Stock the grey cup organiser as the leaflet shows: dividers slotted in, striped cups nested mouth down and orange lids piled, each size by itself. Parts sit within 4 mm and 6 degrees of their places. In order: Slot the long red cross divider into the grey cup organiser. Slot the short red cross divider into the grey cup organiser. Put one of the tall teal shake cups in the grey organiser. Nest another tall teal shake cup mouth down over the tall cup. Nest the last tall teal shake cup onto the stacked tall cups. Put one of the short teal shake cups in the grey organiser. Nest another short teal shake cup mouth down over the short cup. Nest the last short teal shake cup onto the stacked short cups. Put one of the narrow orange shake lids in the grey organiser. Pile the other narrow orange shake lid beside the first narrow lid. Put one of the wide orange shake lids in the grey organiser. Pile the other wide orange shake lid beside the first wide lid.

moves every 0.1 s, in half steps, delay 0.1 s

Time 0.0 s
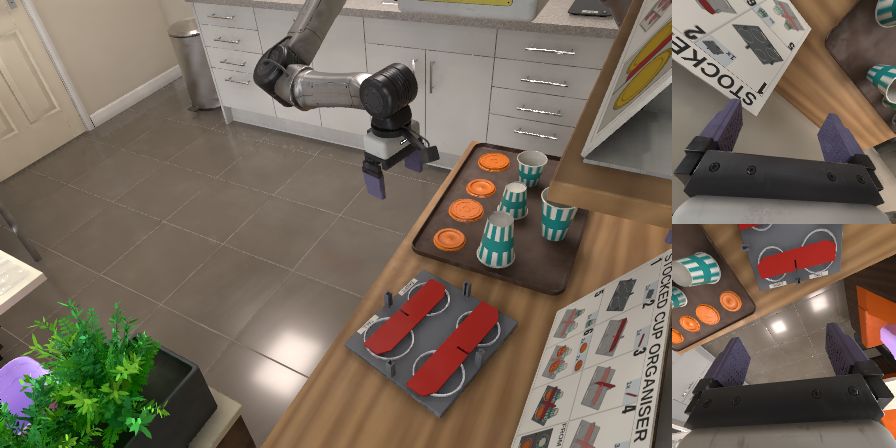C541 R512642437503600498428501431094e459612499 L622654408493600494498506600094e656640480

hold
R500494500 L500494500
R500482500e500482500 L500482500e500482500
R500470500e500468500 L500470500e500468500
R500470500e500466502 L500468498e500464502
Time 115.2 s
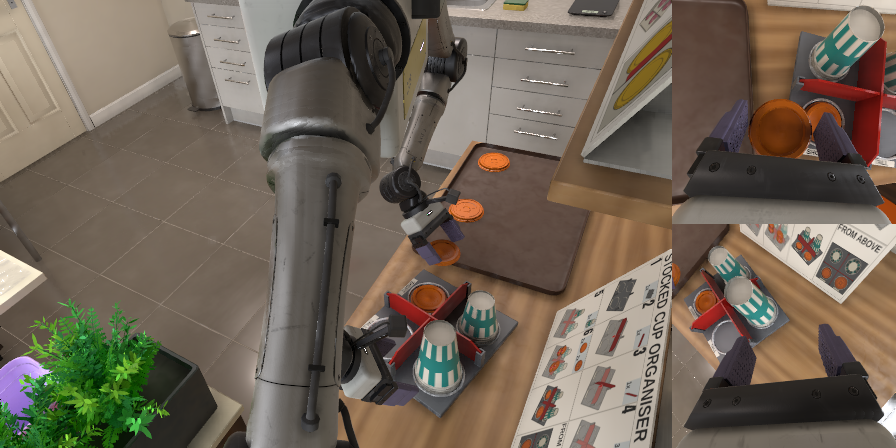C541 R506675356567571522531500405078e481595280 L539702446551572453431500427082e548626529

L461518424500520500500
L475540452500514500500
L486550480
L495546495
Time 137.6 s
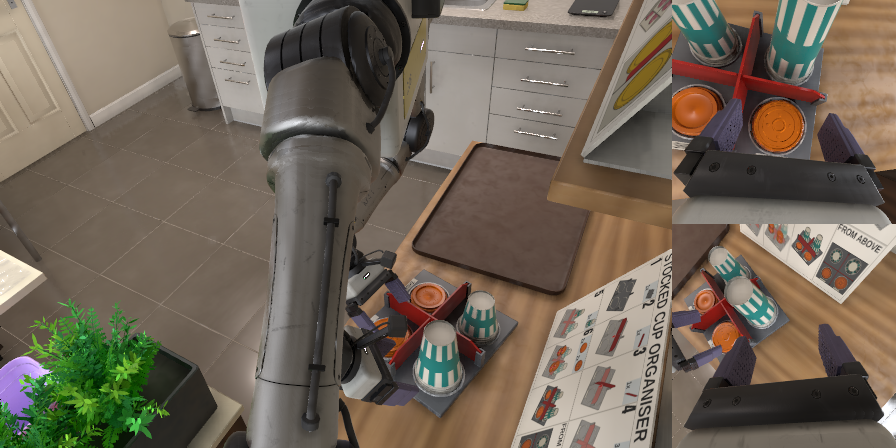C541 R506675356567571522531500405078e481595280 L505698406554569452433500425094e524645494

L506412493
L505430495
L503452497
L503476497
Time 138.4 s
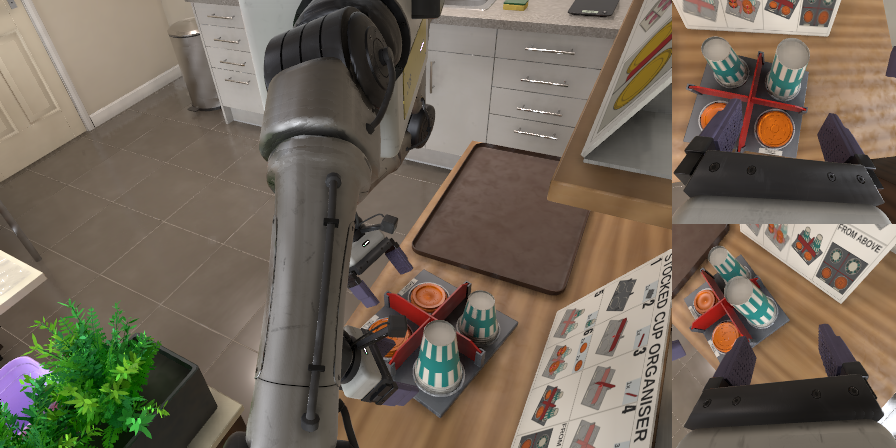C541 R506675356567571522531500405078e481595280 L506680404554569452434500425094e524645496

hold
hold
hold
hold
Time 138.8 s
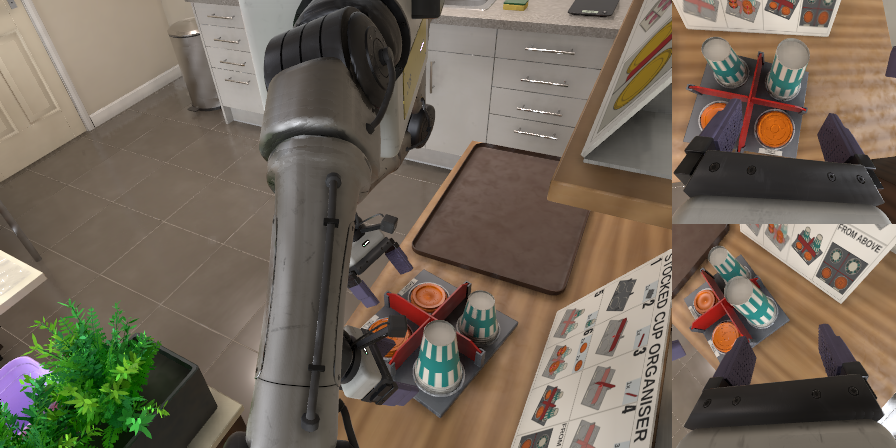C541 R506675356567571522531500405078e481595280 L506680404554569452434500425094e524645496

hold
hold
hold
hold
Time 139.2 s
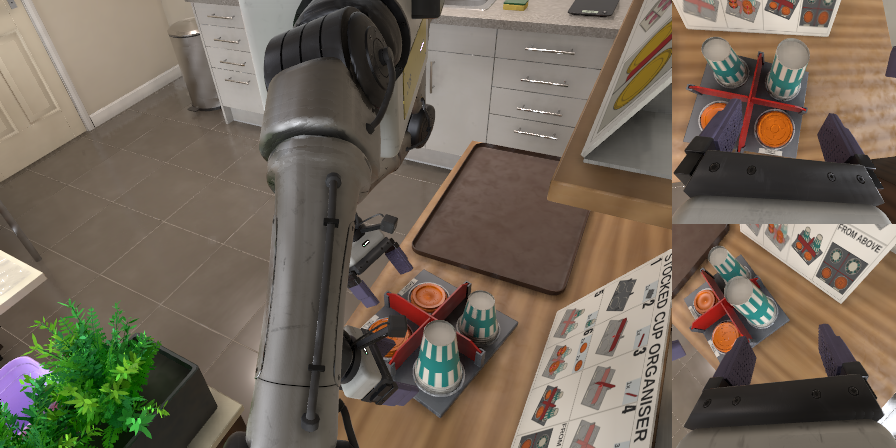C541 R506675356567571522531500405078e481595280 L506680404554569452434500425094e524645496

done
